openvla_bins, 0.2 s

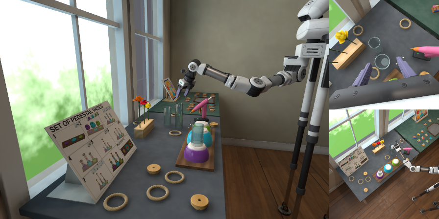R 113 -95 1285, -29 75 60, 76 -20 62, 69. Base. Camera 1255, 0 -97 -26

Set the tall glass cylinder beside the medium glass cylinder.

119 123 130 119 123 124 161 128 128 128
